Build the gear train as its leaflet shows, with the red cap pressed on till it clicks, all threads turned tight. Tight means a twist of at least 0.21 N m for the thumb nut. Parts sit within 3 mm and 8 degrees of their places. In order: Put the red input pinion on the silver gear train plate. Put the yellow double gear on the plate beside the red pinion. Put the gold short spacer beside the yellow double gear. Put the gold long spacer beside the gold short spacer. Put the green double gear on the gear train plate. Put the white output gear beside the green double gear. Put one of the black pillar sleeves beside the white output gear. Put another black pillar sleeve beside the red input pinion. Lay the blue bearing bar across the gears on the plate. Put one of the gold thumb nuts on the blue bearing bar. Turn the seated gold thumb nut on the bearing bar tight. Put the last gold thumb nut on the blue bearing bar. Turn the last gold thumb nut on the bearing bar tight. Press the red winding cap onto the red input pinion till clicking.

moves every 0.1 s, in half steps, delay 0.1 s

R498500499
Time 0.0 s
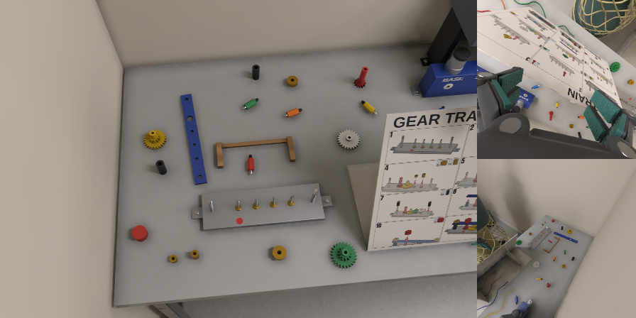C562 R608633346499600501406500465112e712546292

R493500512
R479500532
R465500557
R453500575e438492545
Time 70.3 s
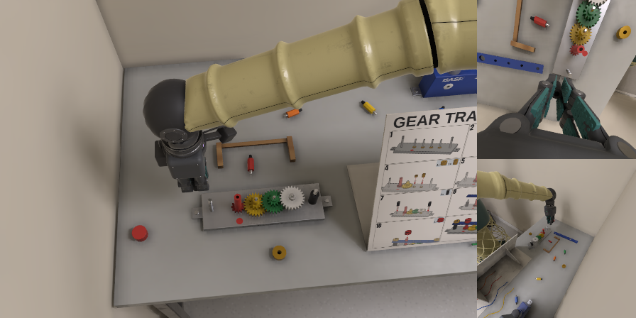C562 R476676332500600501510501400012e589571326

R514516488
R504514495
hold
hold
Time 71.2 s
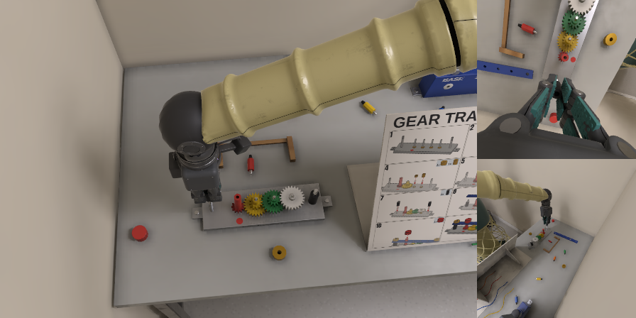C562 R482677326500600500510500400012e592570327

R500506500
R501510498
R501512498499500502500
R500512500
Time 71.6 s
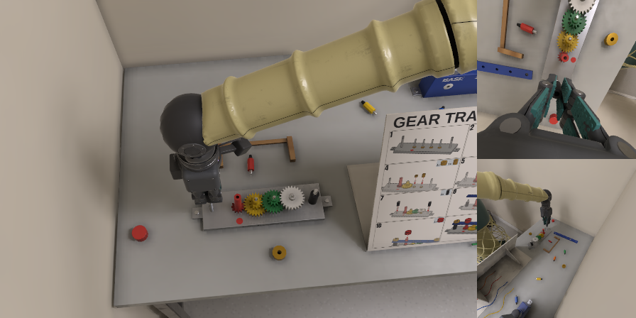C562 R482678326500600500510500400012e592570327

R500510500
R498510499
R498510499
R500510500
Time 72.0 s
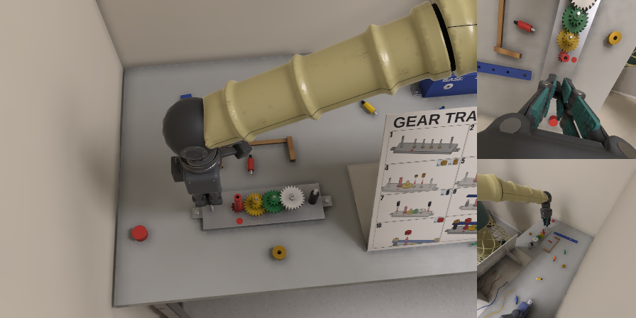C562 R482681326500600499510499400012e592572327

R500510500
R500510500
R500510500
R500510500
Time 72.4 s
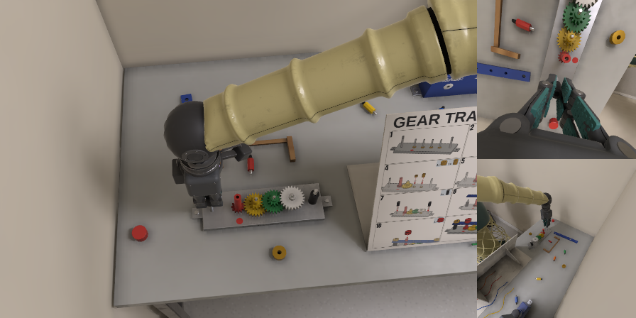C562 R482683327500600499510499400012e591573327

R500510500e495512503
R498510499e499512504
R500512500
R500512500
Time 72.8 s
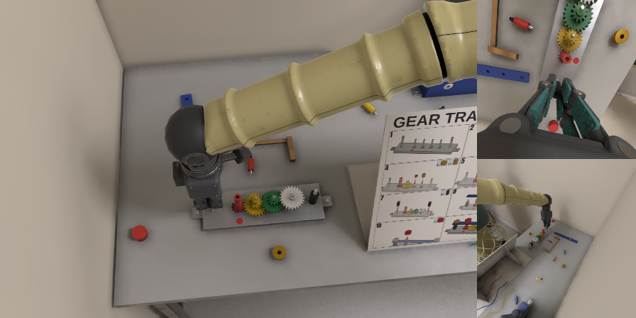C562 R482685327500600499510500400012e591574328

R498510499
R498510499
R500510500
R500512500
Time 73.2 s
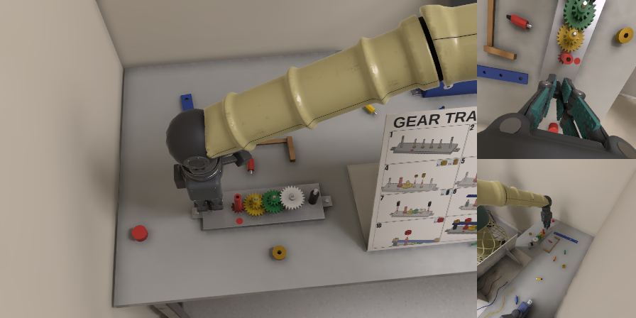C562 R482688326500600499510499400012e590576328

R500512500
R500510500
R500510500
R500510500
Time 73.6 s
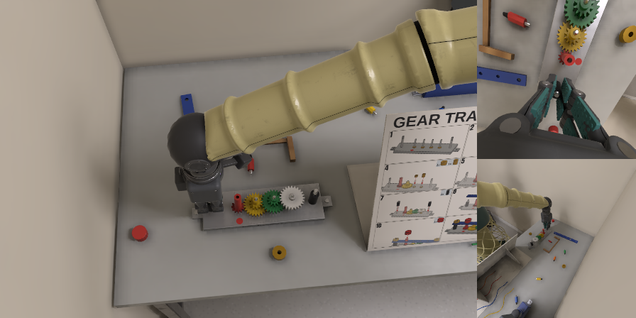C562 R482690327500600499510500400012e589577328

R500512500
R500512500
R500510500
R498508499
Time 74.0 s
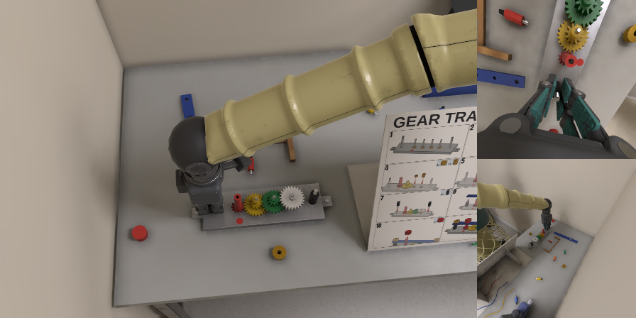C562 R482693327500600499510499400012e589578328

hold
hold
R500500500500500500513
hold
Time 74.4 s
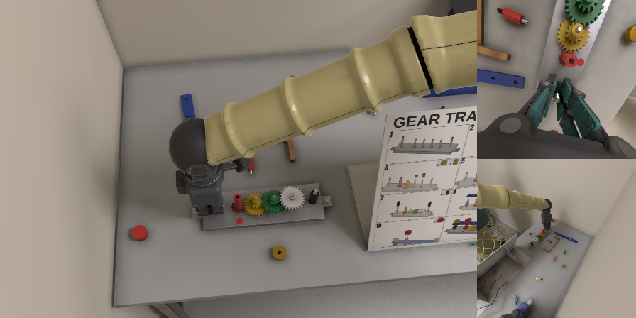C562 R482694326500600500510500400013e588578328

hold
hold
R501496498
R501474498e507492501
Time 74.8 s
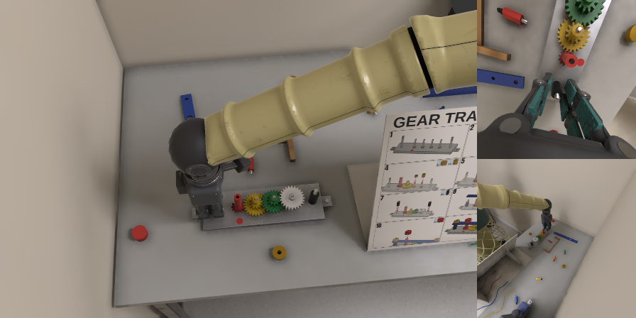C562 R482694326500600499510500400025e588578328

R499448502500502500500e512478497
R498426506500510500500e513464493
R495418516500522500514e512458489
R488434544500540500500e502470488
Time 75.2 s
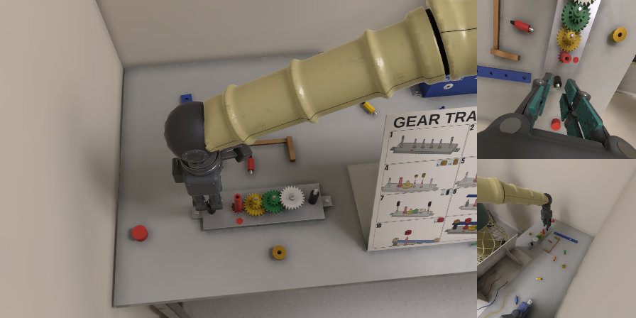C562 R482681327500600500504500400025e591574328

R481460569498558499500e487490490
R478482579498566499500e478504493
R477494577501566498500e473508492
R481498572503566500500e471510492
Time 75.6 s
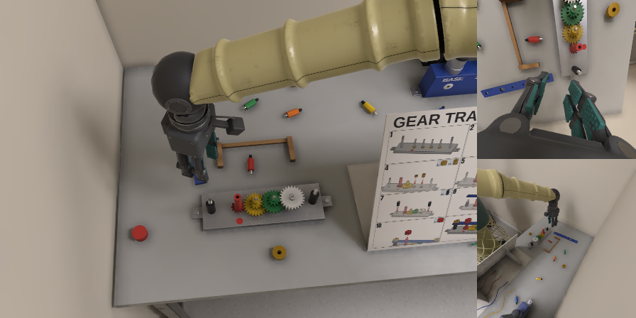C562 R478673342500600499461499408039e589570325

R482500570503568500500e471514492
R481504572503568500500e468520492
R480510573502566501500
R481526572502566501500
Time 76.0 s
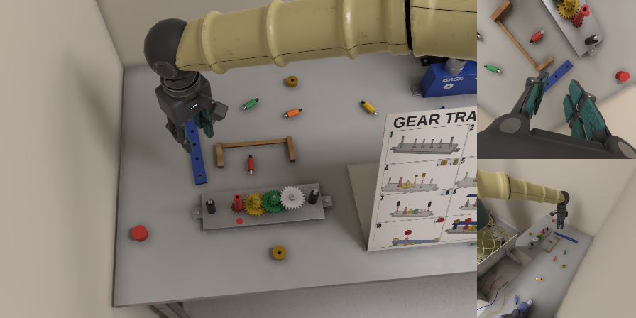C562 R474674358500600499421500439039e582574324

R482546567503562500500
R486564550503546500500
R492572529503530500500e475556503
R497560513502514501500
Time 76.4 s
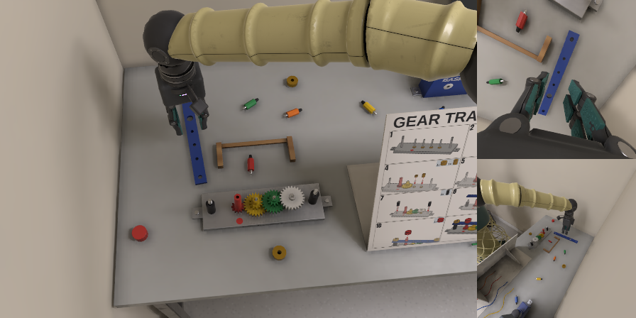C562 R470683370500600499404500473039e573584323

R500544503502504501500
R500522500
hold
hold
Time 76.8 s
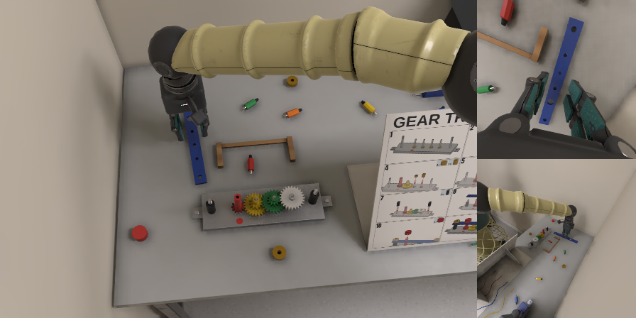C562 R470693372500600500402500480039e571591323

hold
hold
hold
R500512500
R500524500
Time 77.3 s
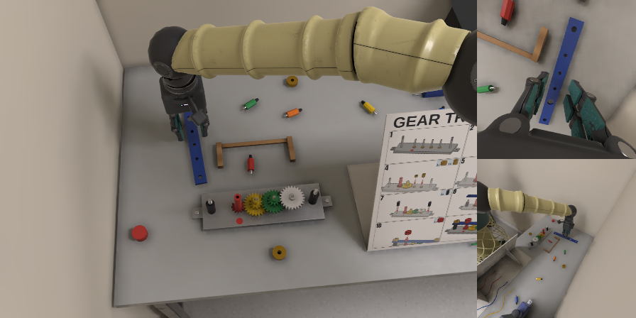C562 R470693372500600500402500480039e571591323

R498530499
R500530500
R501524498
R501516498
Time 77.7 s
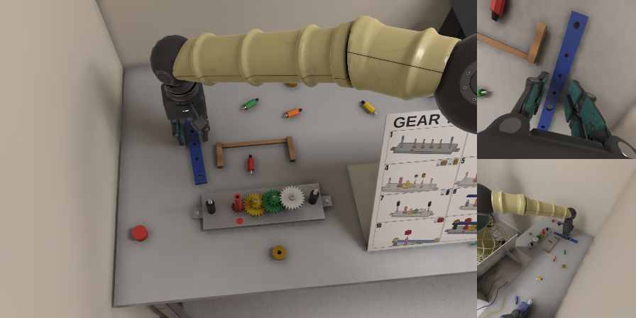C562 R470699372500600500402500480039e570595323

hold
hold
R500500500500500500476
R500500500
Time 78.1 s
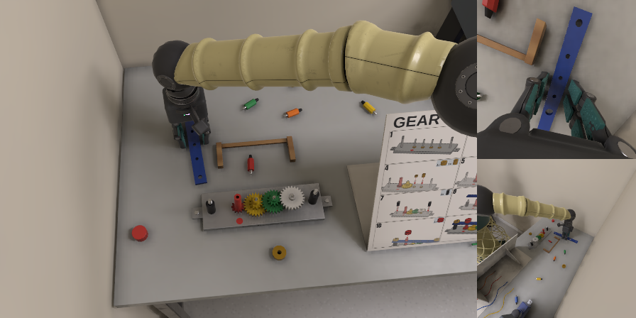C562 R470701372500600500402500480039e570595323

hold
hold
hold
hold
R500476500
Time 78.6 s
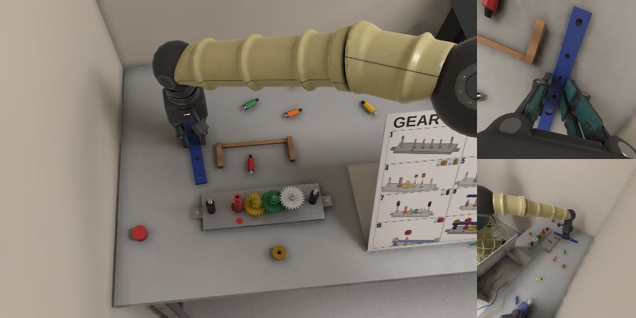C562 R470701372500600500402500480026e570596323

R500450500500498500500e512474502
R504426495500486500500e520460503
R507416491500472500500
R515422481500462500500
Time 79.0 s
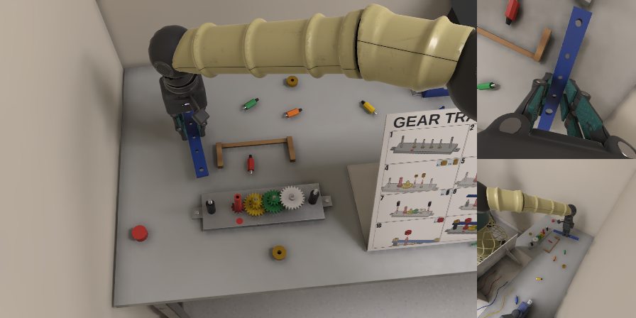C562 R471689372500600500404500472026e572590324

R525436472498456499500
R534454463498452499500e550456512
R538470459498452499500
R539486457498452499500
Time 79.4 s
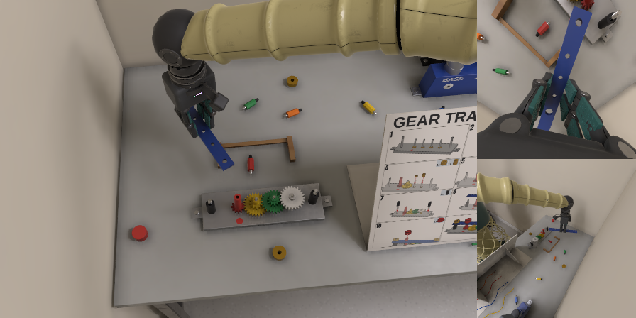C562 R477677365500600501419500442026e581578325

R538492456498452499500
R538498456498452499500
R538498456498452499500e547486512
R539500457500454500500e547492515
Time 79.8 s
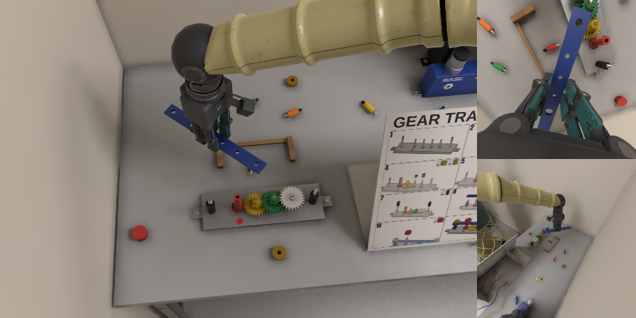C562 R485675355500600501446501416026e591571327

R541500456500454500500
R540500453498452499500
R543498450498452499500
R548500446498452499500e551490510
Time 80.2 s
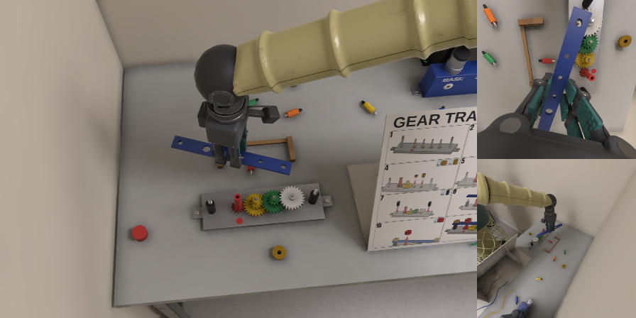C562 R494675345500600501479501402026e601568329

R553502440498456499500e554492510
R555508441498468499500
R548512446498480499500
R530518462
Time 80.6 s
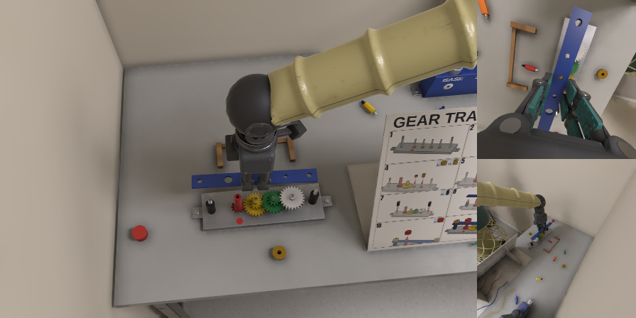C562 R506677333499600501508501400026e612564330

R514524483498498499500
R504518495
hold
hold
